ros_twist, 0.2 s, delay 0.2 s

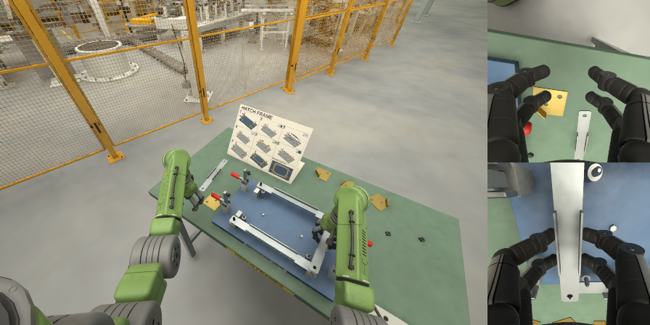R 459 -278 953, 0 0 -100, 50 87 0, 26, tips 19 -21 146, 18 21 146, -18 21 146, -18 -21 146. L 586 264 951, -1 0 -100, 38 93 0, 45, tips 18 31 146, 18 -30 146, -18 -31 146, -18 31 146. Base. Camera 116 5 1673, 71 5 -70, 6 -100 0

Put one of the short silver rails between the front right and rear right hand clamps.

right_twist: {linear: {x: -0.002, y: -0.001, z: -0.022}, angular: {x: 0.00, y: 0.00, z: 0.00}}
right_gripper: {position: 0.011}
right_thumb: {thumb_x: 0.000, thumb_y: 0.000, thumb_z: 0.000}
right_index: {index_x: 0.000, index_y: 0.000, index_z: 0.000}
right_middle: {middle_x: 0.000, middle_y: 0.000, middle_z: 0.000}
right_ring: {ring_x: 0.000, ring_y: 0.000, ring_z: 0.000}
left_twist: {linear: {x: 0.000, y: 0.000, z: 0.000}, angular: {x: 0.00, y: 0.00, z: 0.00}}
left_gripper: {position: 0.045}
left_thumb: {thumb_x: 0.000, thumb_y: 0.000, thumb_z: 0.000}
left_index: {index_x: 0.000, index_y: 0.000, index_z: 0.000}
left_middle: {middle_x: 0.000, middle_y: 0.000, middle_z: 0.000}
left_ring: {ring_x: 0.000, ring_y: 0.000, ring_z: 0.000}
cmd_vel: {linear: {x: 0.000, y: 0.000}, angular: {z: 0.00}}
